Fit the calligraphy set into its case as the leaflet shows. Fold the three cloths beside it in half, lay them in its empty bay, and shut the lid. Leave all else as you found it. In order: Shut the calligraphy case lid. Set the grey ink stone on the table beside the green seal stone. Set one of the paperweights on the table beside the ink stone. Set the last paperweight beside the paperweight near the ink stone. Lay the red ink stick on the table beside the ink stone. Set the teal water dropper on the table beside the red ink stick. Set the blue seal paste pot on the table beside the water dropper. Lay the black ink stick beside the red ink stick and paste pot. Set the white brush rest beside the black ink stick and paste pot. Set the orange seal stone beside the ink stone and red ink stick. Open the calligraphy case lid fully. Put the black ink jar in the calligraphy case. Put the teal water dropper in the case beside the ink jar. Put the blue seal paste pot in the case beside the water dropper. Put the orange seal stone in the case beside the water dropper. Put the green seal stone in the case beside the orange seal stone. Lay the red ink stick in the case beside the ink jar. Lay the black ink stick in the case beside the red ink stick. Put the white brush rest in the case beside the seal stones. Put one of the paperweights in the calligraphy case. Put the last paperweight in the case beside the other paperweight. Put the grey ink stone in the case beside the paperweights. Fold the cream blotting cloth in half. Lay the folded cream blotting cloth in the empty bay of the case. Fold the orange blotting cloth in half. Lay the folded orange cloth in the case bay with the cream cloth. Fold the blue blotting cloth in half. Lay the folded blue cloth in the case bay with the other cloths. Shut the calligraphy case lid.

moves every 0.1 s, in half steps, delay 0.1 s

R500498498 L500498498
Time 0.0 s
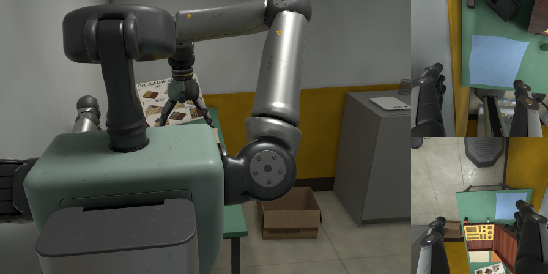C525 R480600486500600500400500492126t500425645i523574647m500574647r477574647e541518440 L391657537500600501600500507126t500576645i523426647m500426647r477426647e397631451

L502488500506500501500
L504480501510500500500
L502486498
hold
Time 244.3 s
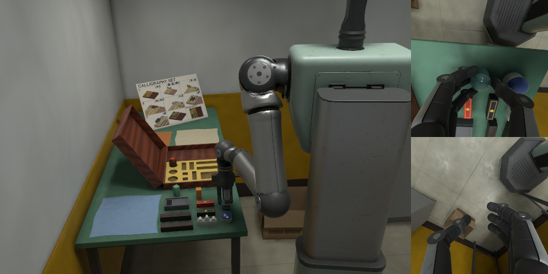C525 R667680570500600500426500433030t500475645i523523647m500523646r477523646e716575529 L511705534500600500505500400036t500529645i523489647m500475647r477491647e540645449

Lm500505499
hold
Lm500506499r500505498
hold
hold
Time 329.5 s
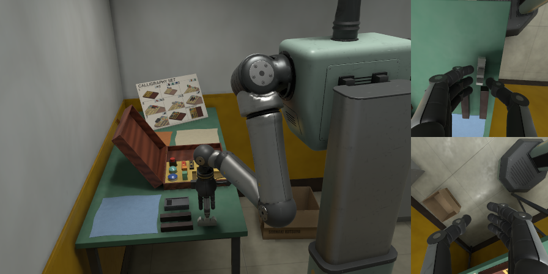C525 R627674590500600500452500412030t500475645i523523647m500523646r477523646e688569567 L492695509500600505501505400024t500521645i523480646m500479647r477480646e540641433

L498532500
L498532498
L498524498
L500516498
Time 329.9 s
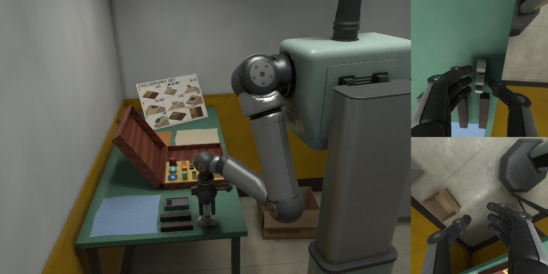C525 R627674590500600500452500412030t500475645i523523647m500523646r477523646e688569567 L492702509500600505501505400028t500523645i523478646m500478647r477478646e546641438

L498512498500502502500e493502505
Le488502500
L498500498500500500500
hold
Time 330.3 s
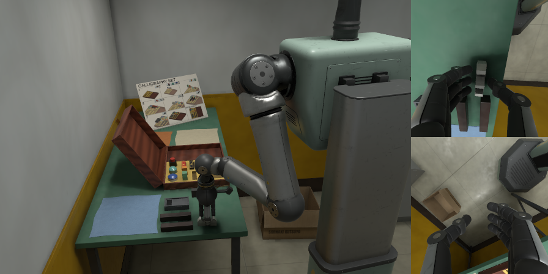C525 R627674590500600500452500412030t500475645i523523647m500523646r477523646e688569567 L492704509500600505500505400028t500524645i523478646m500478647r477478646e547642440

L500500498
Lt500499500
Lt500496500i500503500m500504500r500504500
Lt500495500i500504500m500505500r500505500
Lt500495500i500504500m500505500
Lt500495500i500504500m500505500r500505500
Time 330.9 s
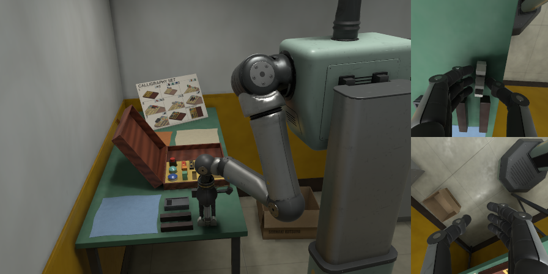C525 R627674590500600500452500412030t500475645i523523647m500523646r477523646e688569567 L492704509500600505500505400021t500520645i523481646m500482647r477481647e547642440

Lt500495500i500504500m500505500r500505500
Lt500495500i500504500m500505500r500505500
Lt500500499i500504500m500502500r500505500
Li500504501m500500499r500499500
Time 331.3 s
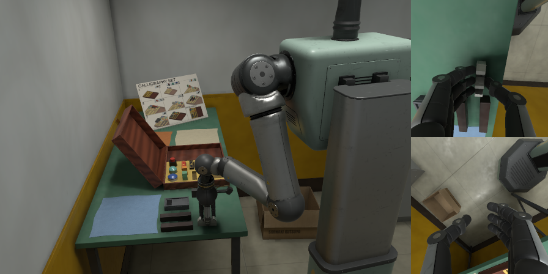C525 R627674590500600500452500412030t500475645i523523647m500523646r477523646e688569567 L492704509500600505500505400014t500517646i523485646m500486647r477486647e547642440

Lt500495498i500501500m500503499r500502499
Lt500488496i500502498m500505498r500503498
Lt500484495i500504498m500507498r500507498
Li500505498m500507498r500507498
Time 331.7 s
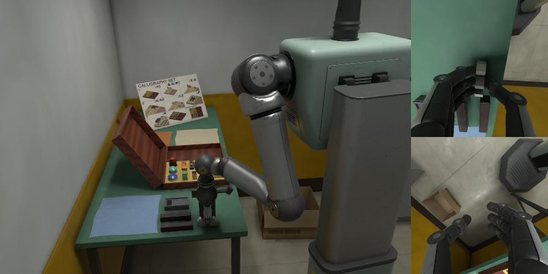C525 R627674590500600500452500412030t500475645i523523647m500523646r477523646e688569567 L492704509500600505500505400012t500516645i523486646m500486647r477486646e547642440

Lt500487495m500508497
Li500507497r500507497
hold
hold
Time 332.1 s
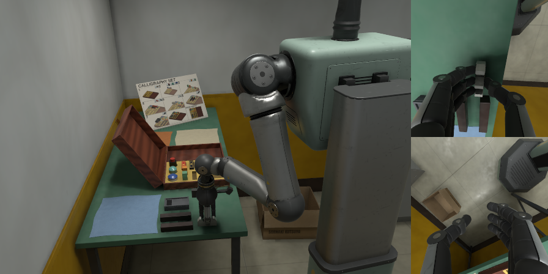C525 R627674590500600500452500412030t500475645i523523647m500523646r477523646e688569567 L492704509500600505500505400011t500515645i523486646m500486647r477487646e547642440

L498490498
L498478498
L498468498
L498458500
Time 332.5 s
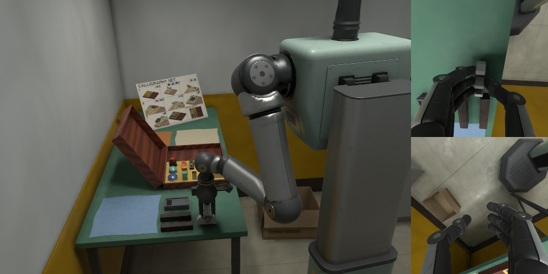C525 R627674590500600500452500412030t500475645i523523647m500523646r477523646e688569567 L492701509500600505500505400011t500515645i523486646m500486647r477486646e545641438

L499450506500504498500
L500452514500510498500
L501468531500522500500
L501486547502532500500
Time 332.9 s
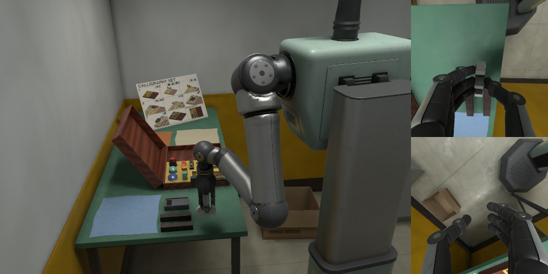C525 R627674590500600500452500412030t500475645i523523647m500523646r477523646e688569567 L492691512500600505494505400011t500515645i523486646m500486647r477487646e534641433

L499494555502534500500
L501494557500536498500
L502494553500536498500e474516548
L499494555502536500500
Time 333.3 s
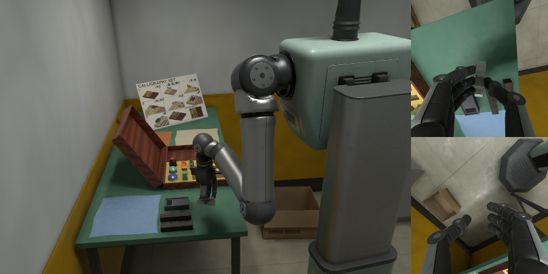C525 R627674590500600500452500412030t500475645i523523647m500523646r477523646e688569567 L492690525502600505465505406011t500515645i523486646m500486647r477486646e527645443

L499494555502536500500
L502494553502536500500
L502494553502536500500
L502494553502536500500
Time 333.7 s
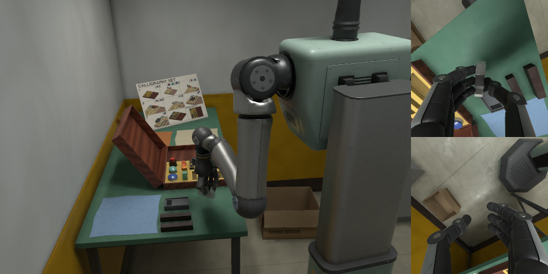C525 R627674590500600500452500412030t500475645i523523647m500523646r477523646e688569567 L492689538503600505441506420011t500515645i523486646m500486647r477487646e524647454

L501494555502536500500
L499496557500536500500
L495496556500534500500
L490498559502534500500
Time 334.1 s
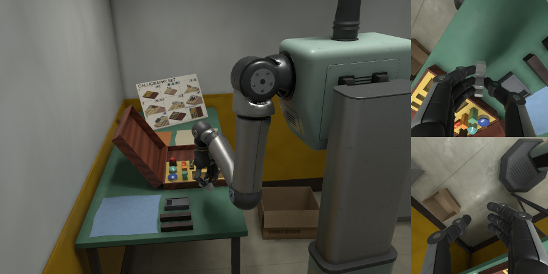C525 R627674590500600500452500412030t500475645i523523647m500523646r477523646e688569567 L492688549504600504423505436011t500515645i523486646m500486647r477487646e523648463

L490498559502536500500
L490498561502536500500
L490498559502536500500
L490498561502536500500
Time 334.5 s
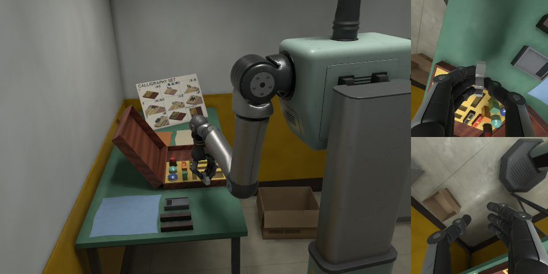C525 R627674590500600500452500412030t500475645i523523647m500523646r477523646e688569567 L490688562505600503409506459011t500515645i523486646m500486647r477487646e522648477

L490498559500536500500
L488498559500536500500
L481498558502532500500
L471498552502526500500
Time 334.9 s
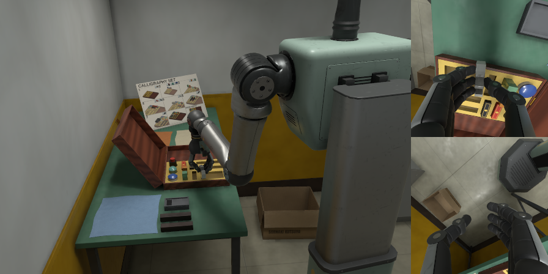C525 R627674590500600500452500412030t500475645i523523647m500523646r477523646e688569567 L487688576506600502401506486011t500515645i523486646m500486647r477487646e520645491

L463504539502516500500
L459510526502508500500
L470516511t500489496m500509497
L486516502
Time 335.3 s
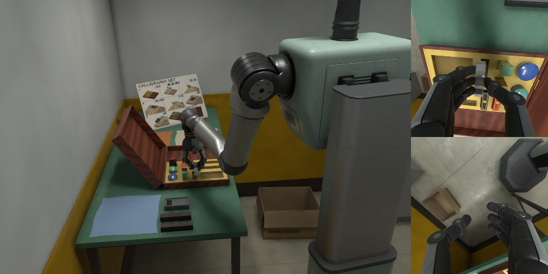C525 R627674590500600500452500412030t500475645i523523647m500523646r477523646e688569567 L479690584506600502400506496011t500515645i523486646m500486647r477487646e517641501

L494514497
L498508498
L500504498
L500504500
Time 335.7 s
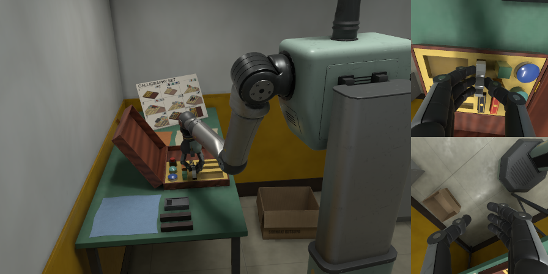C525 R627674590500600500452500412030t500475645i523523647m500523646r477523646e688569567 L478693584506600502400506496011t500516645i523486646m500487646r477487646e516641502

L498502498
hold
hold
hold
hold
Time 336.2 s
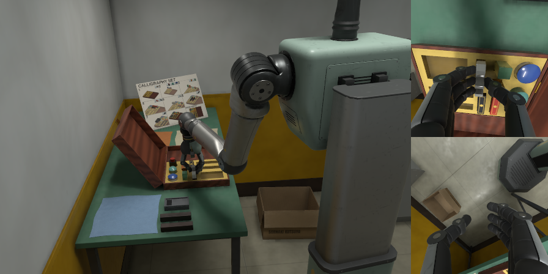C525 R627674590500600500452500412030t500475645i523523647m500523646r477523646e688569567 L478694584506600502400506496011t500516645i523486646m500487646r477487646e516641502

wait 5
L502500498500502500500
hold
L502502498
L500504498
L500508498
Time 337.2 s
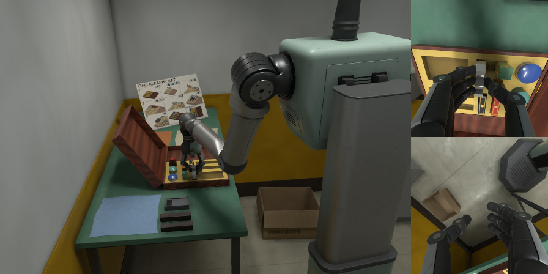C525 R627674590500600500452500412030t500475645i523523647m500523646r477523646e688569567 L479694584506600502400506497011t500516645i523486646m500487646r477487646e516641502

L500510498
L498508498
L498504498
hold
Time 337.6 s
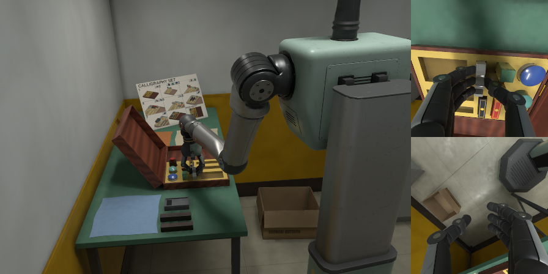C525 R627674590500600500452500412030t500475645i523523647m500523646r477523646e688569567 L478697584506600502400506497011t500516645i523486646m500487646r477487646e516641502

hold
Lt500491497i500504499m500507498r500505499
Lt500497499i500501499m500502499r500502499
Lt500501500i500499500m500499500r500499500
hold
Lt500501500i500499500m500499500r500499500
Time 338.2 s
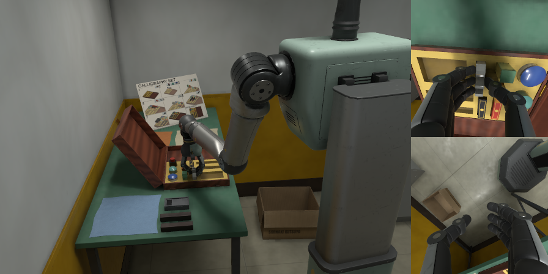C525 R627674590500600500452500412030t500475645i523523647m500523646r477523646e688569567 L478697584506600502400506497013t500517645i523485646m500486647r477486647e516641502

Li500499500m500499500r500499500
Lt500503500i500497500m500497500r500497500
Li500497500r500497500
Li500498500m500497500
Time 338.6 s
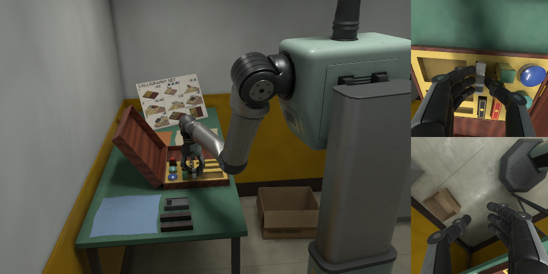C525 R627674590500600500452500412030t500475645i523523647m500523646r477523646e688569567 L478697584506600502400506497016t500518646i523484646m500484647r477484647e516641502

Lr500498500
L500500498t500501499
Li500499500
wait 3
L500488498
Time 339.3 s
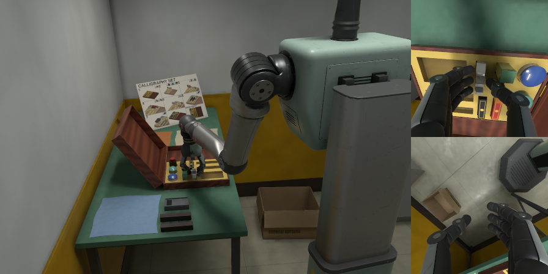C525 R627674590500600500452500412030t500475645i523523647m500523646r477523646e688569567 L478697584506600502400506497022t500521645i523481646m500481647r477481647e516641502

L500478498
L500466498
L501460496
L500462490500494500500
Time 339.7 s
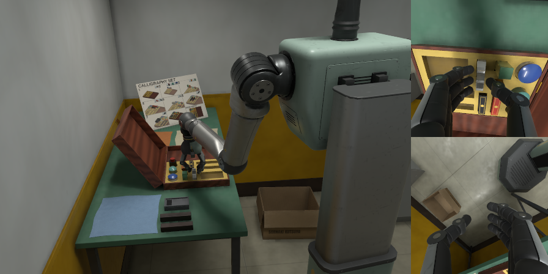C525 R627674590500600500452500412030t500475645i523523647m500523646r477523646e688569567 L479693584506600502400506497022t500521645i523481646m500481647r477481647e516641502

L497468479498484500500
L496482465498474500500
L493496454500468500500
L492500452500464500500e496512463
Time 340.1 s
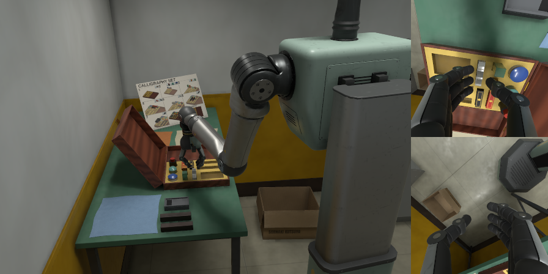C525 R627674590500600500452500412030t500475645i523523647m500523646r477523646e688569567 L478687579505600502402506483022t500521645i523481646m500481647r477481647e516643496

L491500454500464500500e491510466
L494500452498462500500
L496502453498464500500
L494502452500464500500
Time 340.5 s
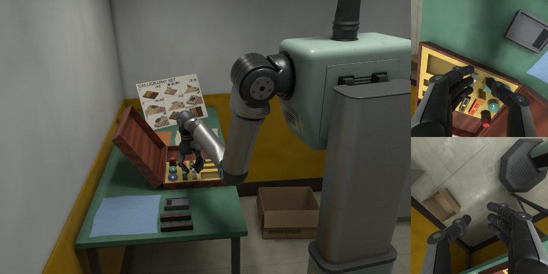C525 R627674590500600500452500412030t500475645i523523647m500523646r477523646e688569567 L477687570505600503409506460022t500521645i523481646m500481647r477481647e516645490

L492500452500464500500
L493500454498464500500
L493500454498464500500
L490504452500464500500
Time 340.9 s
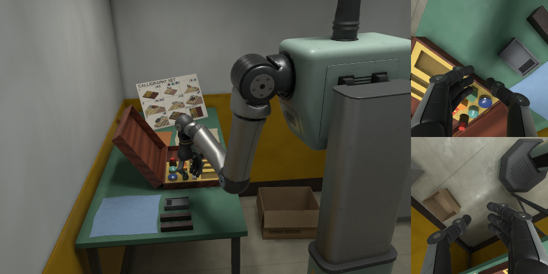C525 R627674590500600500452500412030t500475645i523523647m500523646r477523646e688569567 L475687560504600504423506436022t500521645i523481646m500481647r477481647e516647481

L484506447500464500500
L483506445500464500500
L479508444500464500500
L479508444498464500500
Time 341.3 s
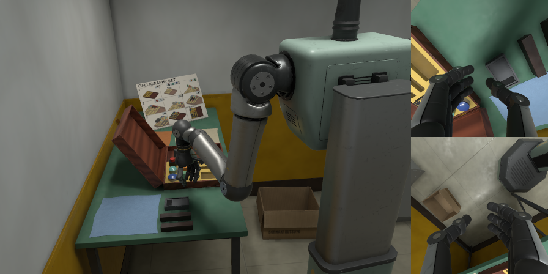C525 R627674590500600500452500412030t500475645i523523647m500523646r477523646e688569567 L472689548502600505447506416022t500521645i523481646m500481647r477481647e517648470

L479508444498464500500
L480508446500466500500
L480510446500464500500
L481508444498464500500
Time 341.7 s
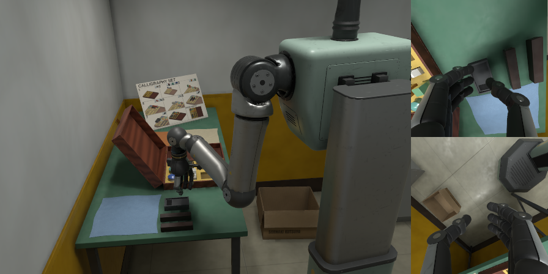C525 R627674590500600500452500412030t500475645i523523647m500523646r477523646e688569567 L468690538502600505468506406022t500521645i523481646m500481647r477481647e518648465

L479508444498464500500
L478510446500466500500e500498474
L482510450500470500500e502498478
L486512461498480502500e508500487
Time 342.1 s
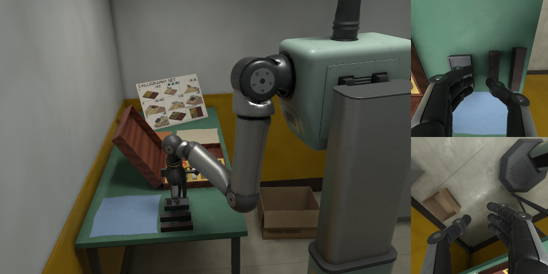C525 R627674590500600500452500412030t500475645i523523647m500523646r477523646e688569567 L463693525500600506497506400022t500521645i523481646m500481647r477481647e520648458

L492516472498490500500e513500496
L497514483500496500500
L498510489
L497508491
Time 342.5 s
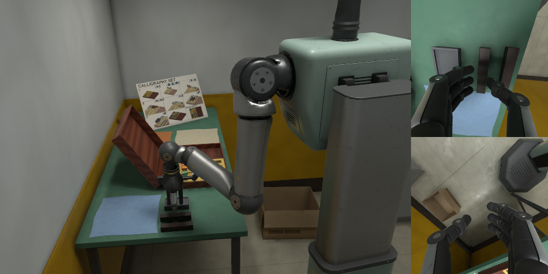C525 R627674590500600500452500412030t500475645i523523647m500523646r477523646e688569567 L461696520500600505505505400022t500521645i523481646m500481647r477481647e523648457

L499506494
hold
hold
hold
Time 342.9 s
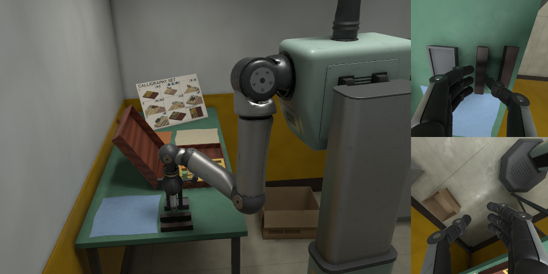C525 R627674590500600500452500412030t500475645i523523647m500523646r477523646e688569567 L461697519500600505505505400022t500521645i523481646m500481647r477481647e524648458

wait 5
L501508496t500503500i500497500m500496500r500496500
L500518498t500505500i500494500m500494500r500494500
L500524500i500495500
L502528498
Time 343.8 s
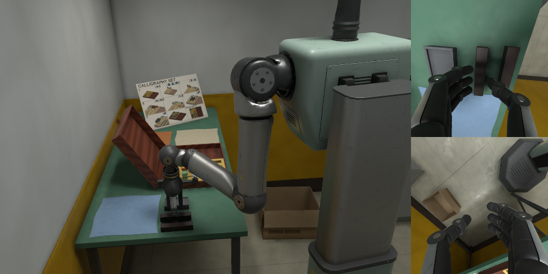C525 R627674590500600500452500412030t500475645i523523647m500523646r477523646e688569567 L461700519500600505505505400029t500524645i523477646m500477647r477477647e526648460

L502524498
L500516498
L500510498
L500506498
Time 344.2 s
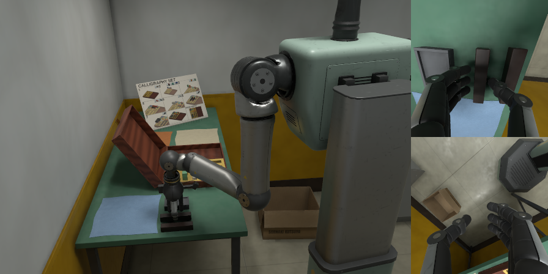C525 R627674590500600500452500412030t500475645i523523647m500523646r477523646e688569567 L461705519500600505505505400033t500526645i523476646m500475647r477475647e529648462

hold
hold
Lt500499500i500501500m500503500r500502500
Lt500495500i500505500m500506500r500506500
Lt500492500i500508500m500509500r500509500
